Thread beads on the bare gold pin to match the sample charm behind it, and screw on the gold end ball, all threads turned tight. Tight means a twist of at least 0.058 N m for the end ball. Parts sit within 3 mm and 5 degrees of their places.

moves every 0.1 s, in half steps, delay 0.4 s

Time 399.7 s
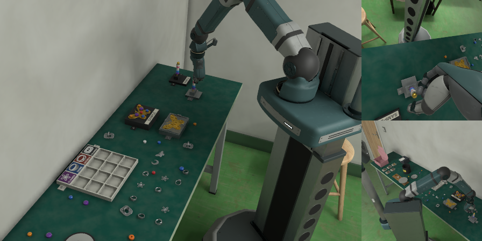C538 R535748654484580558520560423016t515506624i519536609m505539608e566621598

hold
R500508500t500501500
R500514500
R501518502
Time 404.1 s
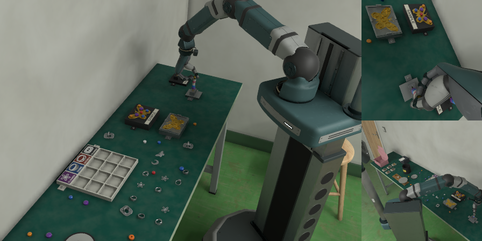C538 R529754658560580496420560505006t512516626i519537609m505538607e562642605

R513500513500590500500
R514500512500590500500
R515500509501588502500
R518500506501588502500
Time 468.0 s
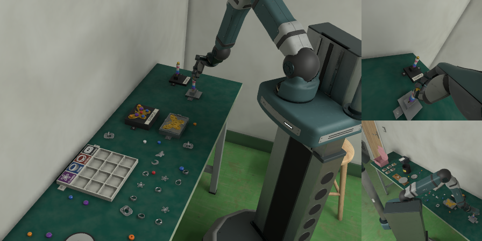C538 R534749658469595497489500599005t516536625i524559627m506553624e573619601

Rt499496500i500503499m500507501
hold
Ri500499500
hold
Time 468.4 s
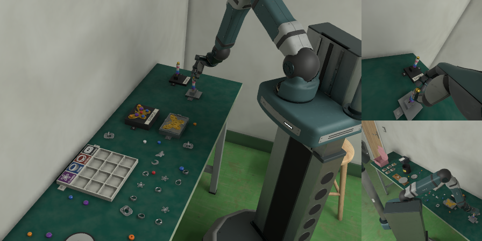C538 R534749658469595496489500599023t516528625i524567626m506564624e573619601

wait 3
R500500500500498497500
R498500501503486487500
R496500501506470475500
R492498499513446462500
R489498499521426450500
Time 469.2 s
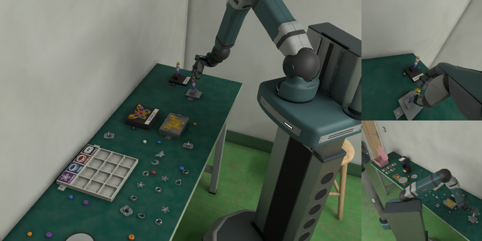C538 R534750658470595496489500599024t515527625i524567625m506566625e573619601

R489498496530416448500
R491500495535418451500
R494500492534434462500
R497502493527454476500
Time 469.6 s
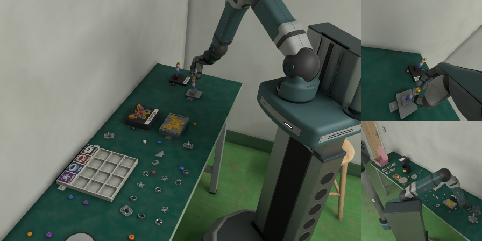C538 R534750658496600499455499589024t515527625i524566625m506566625e572619600

R499500496516476487500
hold
hold
hold
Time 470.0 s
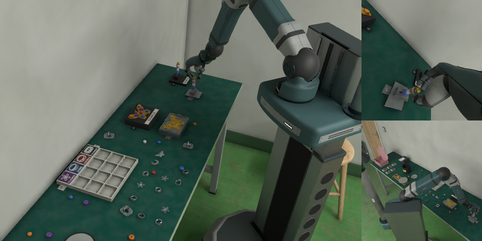C538 R533750658518595525419499559024t515527625i524566625m506566625e569619599

Rt500506500i500495500m500496501
R501502502
Rt500506500i500495500m500496500
Rt500505500i500495500m501494500
Rt500505500i500495500
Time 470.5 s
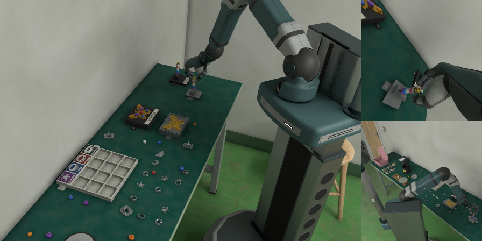C538 R533750658518594528417500556023t515528625i524566625m506565625e569619599

Rt500505500i500494500m500495500
Rt500500499i500499500m500494500
R502500499t500500499m500494499
Rt501506499i499495499m500498499
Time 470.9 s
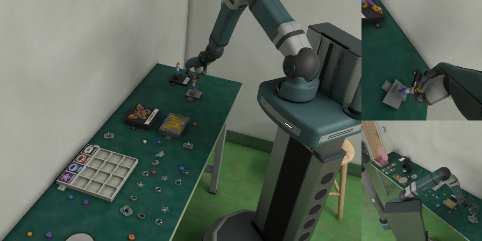C538 R533750658519594528417500556010t515534625i524560626m507559626e569619599

Rt501516496i499492498m499497498
Rt502520494i498490497m499496497
Rm499494497
R501500502495508504500i497489496m500493496
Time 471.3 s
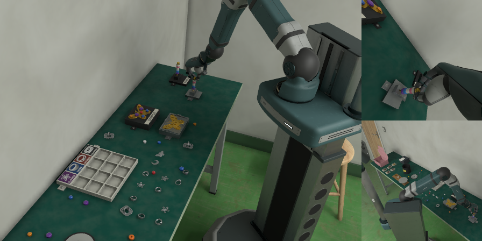C538 R533750658519594528417500556008t515533625i524558626m507555626e569619599

R500498503488516507500
R501498504483526514500i498489496
R501498504481534518500
R504498505481538521500
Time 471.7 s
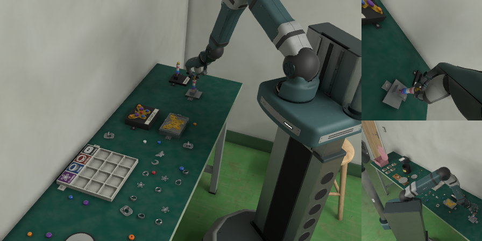C538 R533750658518595527418500557004t515537625i524558626m506555625e569619599

R504498505481540521500
R503500503482540522500t502518494
R504500502483542524500
R506500508482542522500t503518493i497489496m499493497
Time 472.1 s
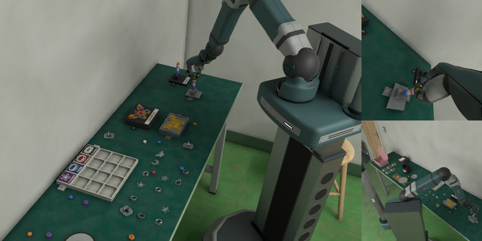C538 R533750658511599511433499574004t514537625i525557626m507555625e570619600

R507500512478542518500t504518493
R509502518473540514500
R509502521469540509500
R510504525468540505500t506518493i496488495
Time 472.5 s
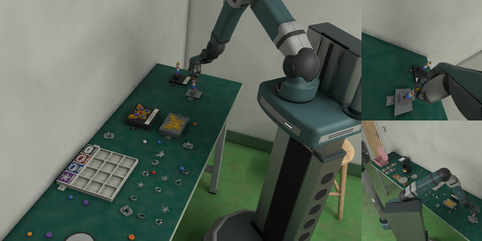C538 R533750659495600497457501590002t513538624i525557626m507554624e572619601

R509506524467540504500
R508506519473532501500i496487495
R504506512483522501500t507519493
R500502497502510506500t507521492i497486495m500493498
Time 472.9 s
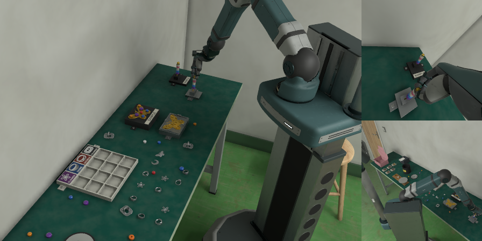C538 R535750662485597479484519597002t513538624i525557626m506554624e574621603

R498496481522500511500
R495494468537492517500t508521492i496486494
R493496462542490517500m499493497
R492498468534490514500
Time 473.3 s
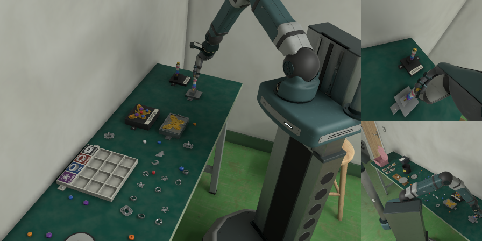C538 R535751664478593471500530596002t513538624i525556626m506554624e574623604

R491498479522490505500
R493498488
Rm500495499
R495500497501500502500
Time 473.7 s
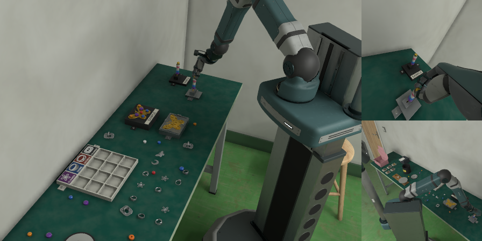C538 R535750659470595493492505600002t514538624i525557626m506553624e574619602

R496500498
hold
Rt505516494i497488495m500497499
Rt502506499i499496499m500499500
